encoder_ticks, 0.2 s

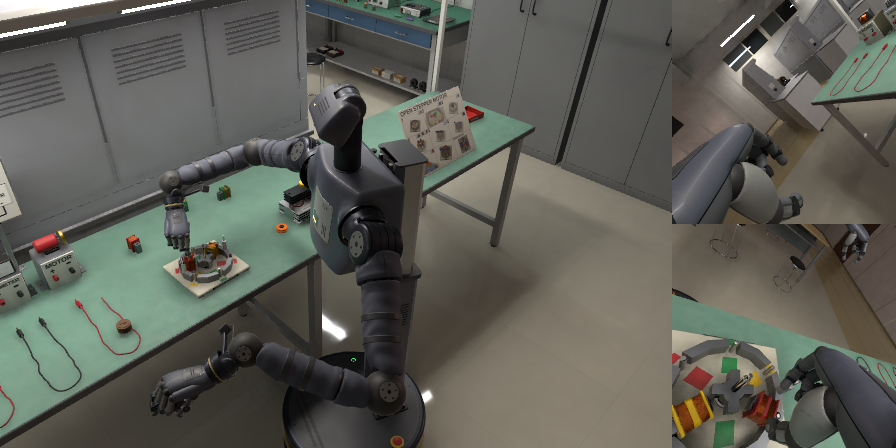R joints 34 66 -39 92 105 -75 -72, 464 -343 879, 0 0 -100, 11 99 0, 23, tips 15 20 124, 15 73 125, 6 43 73, -10 41 62, -22 40 57. L joints 20 52 -19 115 20 -55 33, 599 328 973, 46 9 -88, -89 9 -45, 23, tips 15 -20 124, 15 -73 125, 6 -43 74, -10 -40 66, -22 -39 59. Torso joints 702. Base. Camera 533 1122 1997, -30 -75 -59, -93 37 1
2440,2793,1601,3093,3239,1193,1232,23,15,20,124,15,73,125,6,43,73,-10,41,62,-22,40,57,2272,2638,1832,3355,2281,1421,2420,23,15,-20,124,15,-73,125,6,-43,74,-10,-40,66,-22,-39,59,702,0,0,2048

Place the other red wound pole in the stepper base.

2413,2838,1625,3128,3226,1264,1250,22,15,20,124,15,73,125,6,43,74,-10,41,64,-22,40,58,2271,2638,1832,3357,2280,1420,2420,23,14,-20,124,15,-73,125,6,-43,74,-10,-40,66,-21,-39,59,702,0,0,2048
